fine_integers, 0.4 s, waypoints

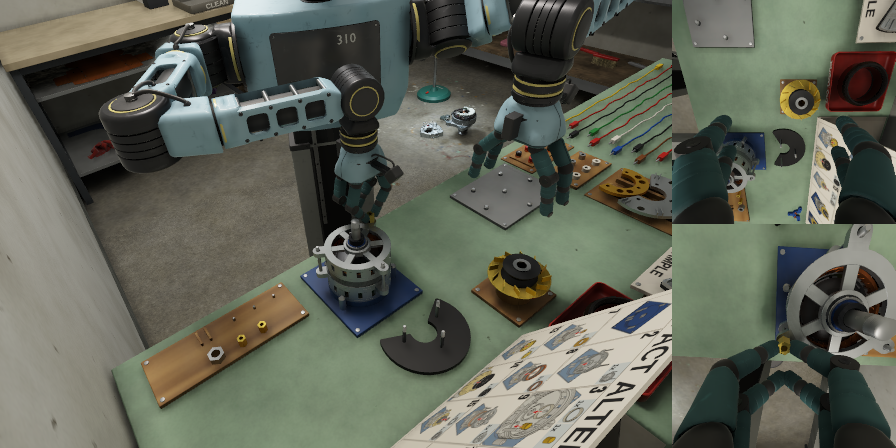R 311 26 120, 0 0 -100, 55 -84 0, 6, tips 19 -11 130, 19 12 130, -19 5 128, -19 -4 128. L 423 241 220, 0 0 -100, 87 49 0, 108, tips 19 62 132, 19 -62 131, -19 -62 131, -19 63 131. Base. Camera 917 -51 611, -76 3 -65, 11 99 -9
31072,2560,12000,-30109,-8929,61,605,1870,-1065,12961,1857,1160,13025,-1857,486,12831,-1857,-440,12836,42288,24082,21982,-15870,-27071,-34,10832,1880,6203,13151,1857,-6249,13138,-1857,-6227,13106,-1857,6253,13106,0,0,0

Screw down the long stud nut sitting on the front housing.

31085,4558,12053,-30219,8397,-9,0,1869,1739,11208,1857,-2931,9729,-1857,-3015,9879,-1857,3059,9886,42289,24091,21984,-15873,-27072,-31,10890,1880,6226,13144,1857,-6288,13125,-1857,-6279,13184,-1857,6294,13153,5,-15,-2
